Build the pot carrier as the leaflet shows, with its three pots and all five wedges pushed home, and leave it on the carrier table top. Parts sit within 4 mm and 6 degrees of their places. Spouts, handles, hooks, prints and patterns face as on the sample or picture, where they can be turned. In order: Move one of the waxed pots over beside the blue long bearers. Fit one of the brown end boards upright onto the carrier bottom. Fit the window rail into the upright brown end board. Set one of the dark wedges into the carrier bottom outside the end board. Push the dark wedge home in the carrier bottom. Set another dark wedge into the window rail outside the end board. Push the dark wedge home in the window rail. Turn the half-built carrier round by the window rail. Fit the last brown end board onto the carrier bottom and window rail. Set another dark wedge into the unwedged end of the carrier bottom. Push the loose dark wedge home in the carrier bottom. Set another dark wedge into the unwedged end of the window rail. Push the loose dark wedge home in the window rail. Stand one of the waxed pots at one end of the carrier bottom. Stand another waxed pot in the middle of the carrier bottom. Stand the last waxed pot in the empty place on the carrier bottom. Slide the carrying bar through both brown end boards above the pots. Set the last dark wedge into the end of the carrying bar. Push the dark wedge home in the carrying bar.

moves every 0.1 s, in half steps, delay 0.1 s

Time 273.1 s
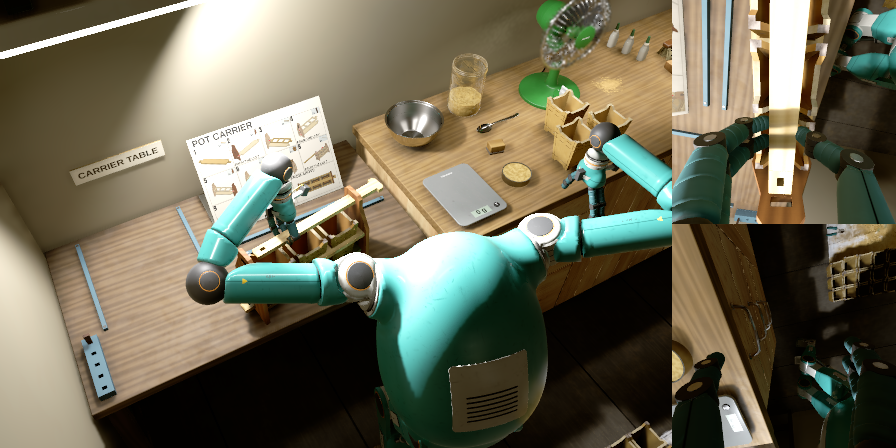C549 R663822552500600499533499406126t500424646i512574647m488574647e694768485 L462807511500600501561501421024t500520645i512479646m488479646e428773449

hold
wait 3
L500498500
hold
L500498502
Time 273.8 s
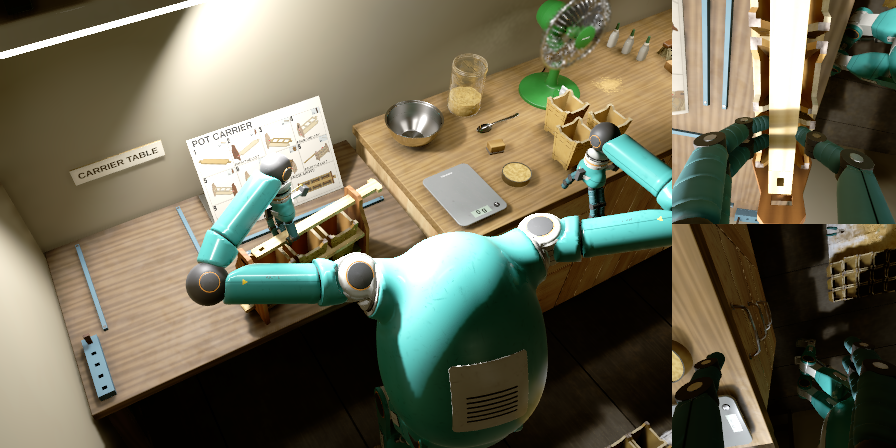C549 R663822552500600499533499406126t500424646i512574647m488574647e694768486 L462807511500600501561501421024t500520645i512479646m488479646e428773449

hold
L500500500
hold
L498500496
L494502488502498500500
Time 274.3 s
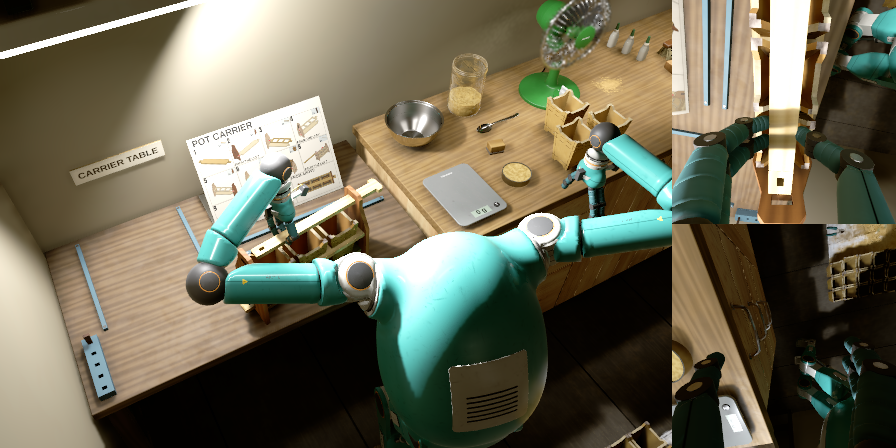C549 R663822552500600499533499406126t500424646i512574647m488574647e694768486 L462806511500600501561501421024t500520645i512479646m488479646e428773449

L490502484504498500500
L488500486
L488500488
L490500492e504500484
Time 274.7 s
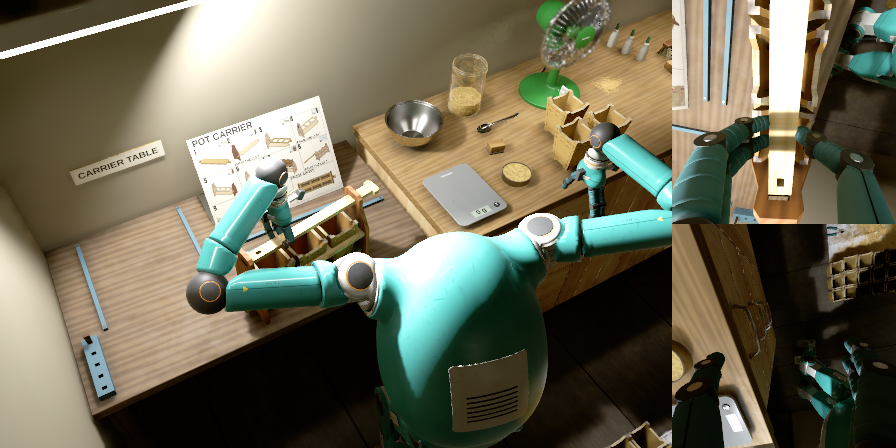C549 R663822551500600499533499406126t500424646i512574647m488574647e694768486 L459807508500600503561503421024t500520645i512479646m488479646e428776445

L490500492
L490500492
L492500492
hold
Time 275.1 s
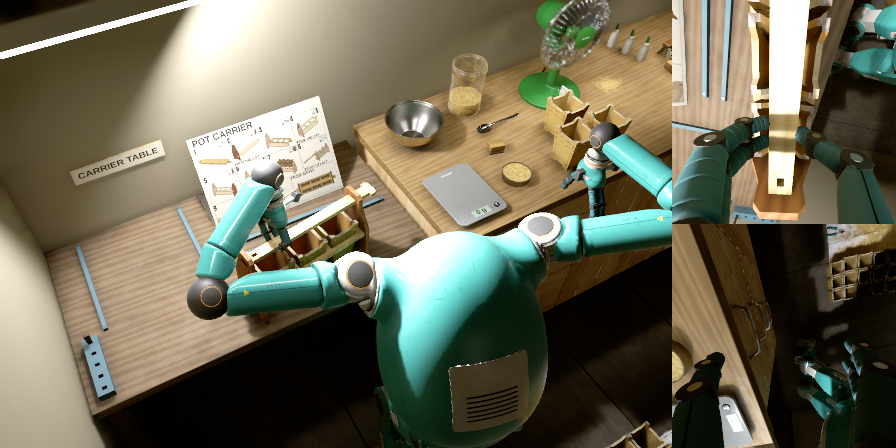C549 R663822552500600499533499406126t500424646i512574647m488574647e694768485 L457807506500600503561503421024t500520645i512479646m488479646e429776442

hold
hold
L492500494
L484500486500502500500
L478500481e511502468
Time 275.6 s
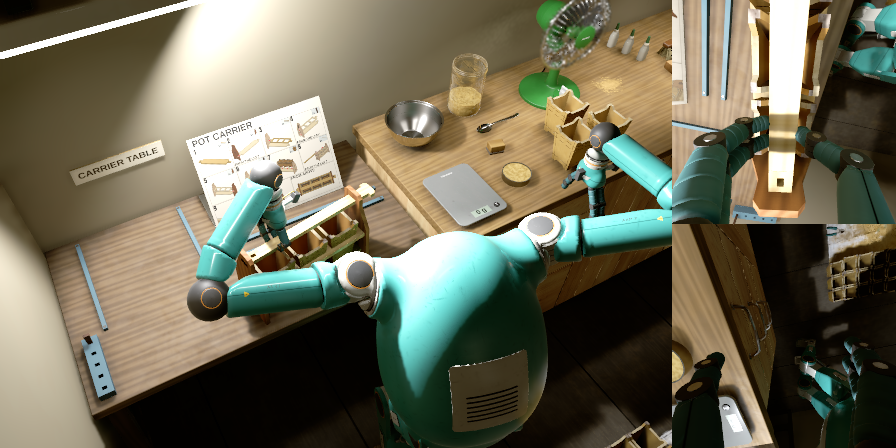C549 R663822552500600499533499406126t500424646i512574647m488574647e694768485 L456807506500600503561503421024t500520645i512479646m488479646e429777441

L476500481e513500466
L480500485e511498474
L486500490e507498480
L490500492e508494486
